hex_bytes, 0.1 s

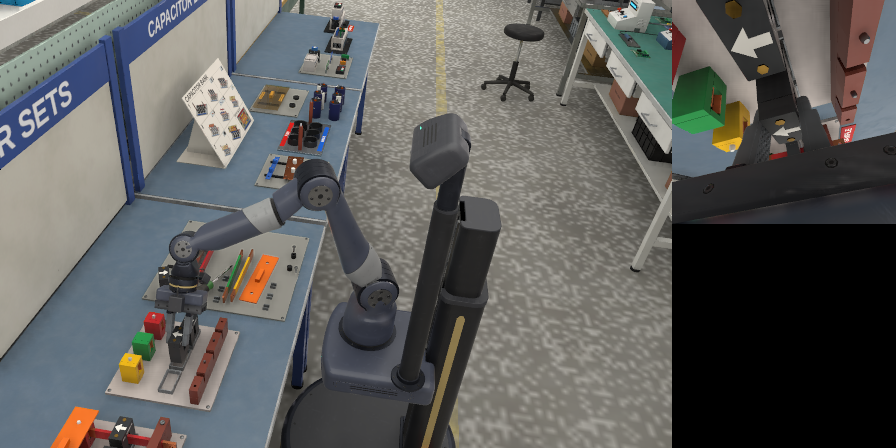R -295 1059 969, -6 87 -49, 99 -1 -13, 28. Base. Camera 1945, 5 58 81, 100 -8 0

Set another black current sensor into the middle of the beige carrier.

800800800800800800FFF800800800
